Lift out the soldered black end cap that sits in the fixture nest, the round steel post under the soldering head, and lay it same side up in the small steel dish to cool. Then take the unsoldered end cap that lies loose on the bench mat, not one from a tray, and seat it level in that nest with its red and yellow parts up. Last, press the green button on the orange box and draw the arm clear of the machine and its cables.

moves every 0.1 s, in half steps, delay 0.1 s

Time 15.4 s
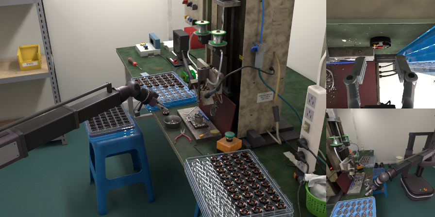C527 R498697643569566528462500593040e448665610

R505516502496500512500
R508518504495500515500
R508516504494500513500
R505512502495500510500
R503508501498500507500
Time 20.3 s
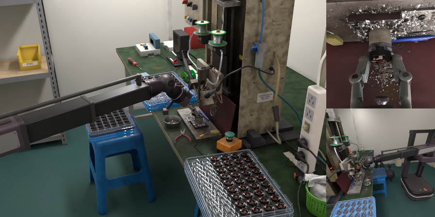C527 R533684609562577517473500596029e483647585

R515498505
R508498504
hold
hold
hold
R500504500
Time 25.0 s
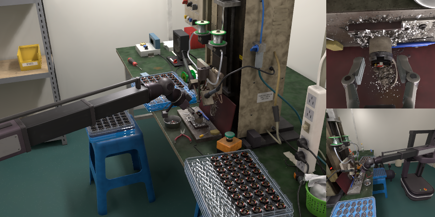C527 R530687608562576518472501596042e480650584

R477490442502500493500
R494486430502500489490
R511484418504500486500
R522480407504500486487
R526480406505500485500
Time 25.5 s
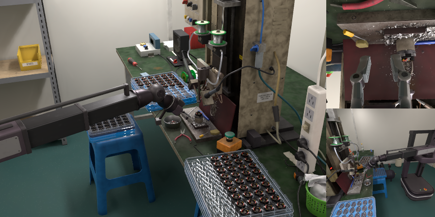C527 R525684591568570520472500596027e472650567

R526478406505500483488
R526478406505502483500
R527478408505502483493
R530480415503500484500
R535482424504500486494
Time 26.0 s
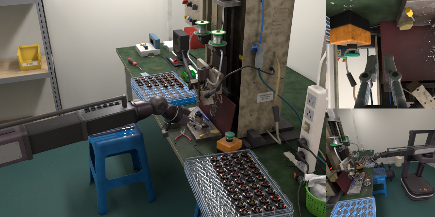C527 R532678565578559522473500596006e473650542

R545486448503500490500
R556490472
R565498498
R572502513
R568504518
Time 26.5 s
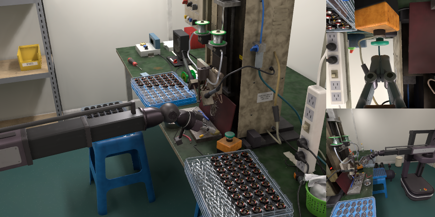C527 R546675553582552523472500596000e484650531

R555502517499500503500
R536502513
R524500508
hold
hold
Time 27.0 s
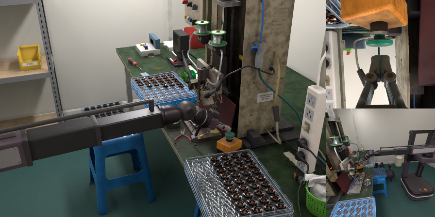C527 R560676557581554523472500596000e498650535

hold
hold
R503502501499500503500
R503506501499500504500
R503510501499500509500
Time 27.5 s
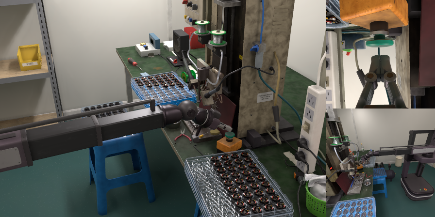C527 R560677557581554523472500596000e498650535

R503514501497500510500
R503516503497500510500
R503516501497500510500
R502510499497500510500
R502508499
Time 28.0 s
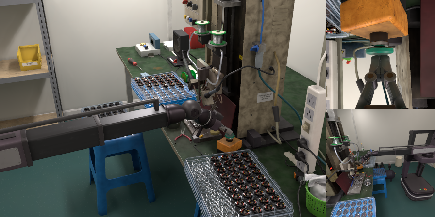C527 R561680557576562522472500596000e501650536

hold
hold
hold
hold
hold
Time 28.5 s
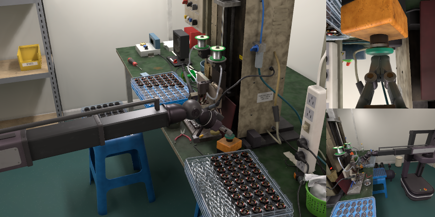C527 R561681557575563522472500596000e502650536

hold
R500498500501500497500
R500490500502500493500
R495482498502500489500
R485476495505500483510
R467472490506500481511
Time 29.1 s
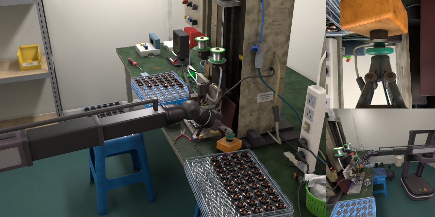C527 R560679557578559522472500596000e500650536

R446476485505500483525
R425484480
R413492476501500496527
R405498472
R403502471500500500523
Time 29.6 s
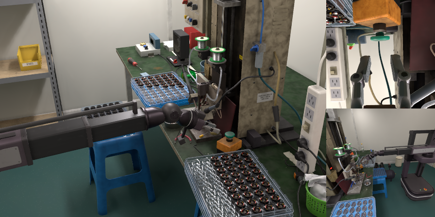C527 R544674552584549524472500596032e481650530

R403500471
R405498472500500500521
R415500477
R429502480500500500509
R450502486
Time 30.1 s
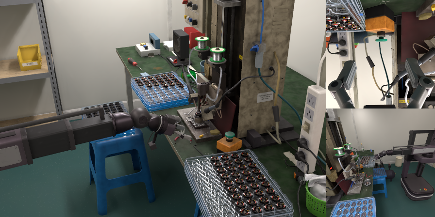C527 R518674545584548524472500596066e455650522

R469500492
R487502498
hold
hold
hold
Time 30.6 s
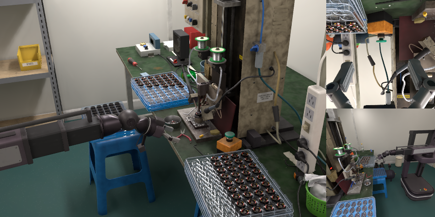C527 R510674543584548524472500596070e447650520

hold
hold
hold
hold
hold
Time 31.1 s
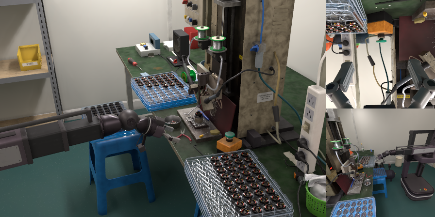C527 R510674543584549524472500596070e447650520

hold
hold
hold
hold
hold
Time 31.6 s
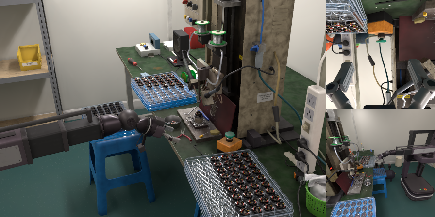C527 R510674543584549524472500596070e447650520

hold
hold
hold
hold
hold
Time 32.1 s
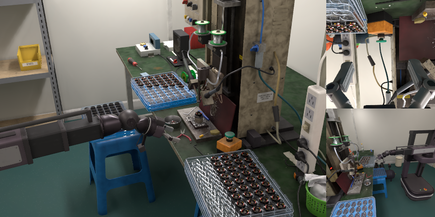C527 R510674543584549524472500596070e447650520

done
